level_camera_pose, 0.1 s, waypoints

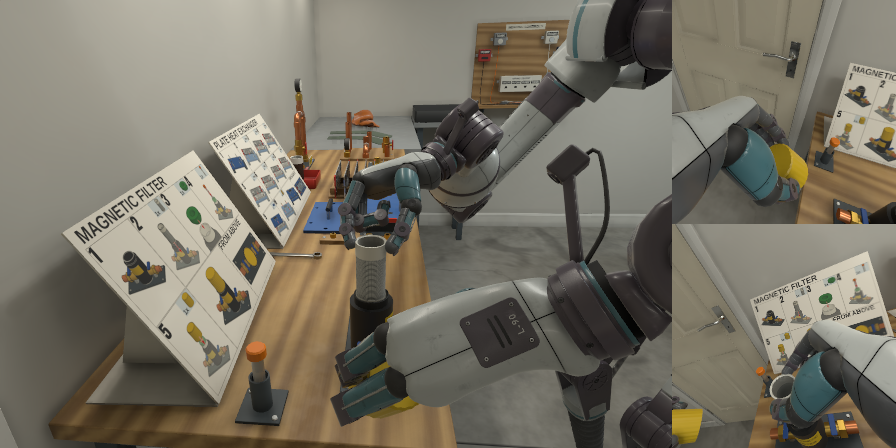R 43 262 559, -25 60 -76, -95 0 31, 23, tips 21 28 153, 22 88 155, 9 55 79. L 42 279 313, -29 77 57, 89 0 45, 50, tips 22 -23 153, 30 -92 154, 6 -94 154. Base. Camera 457, -1 39 92, 100 3 0
R511565390475560424405500531023t500500500i500500500m500500500 L511570328471577557589500545050t500500500i500500500m500500500 B500500500

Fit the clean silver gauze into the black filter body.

R511570390475560424405500531008t500509499i501491499 L511570328471577557589499546034t501482497i499511498m501508498
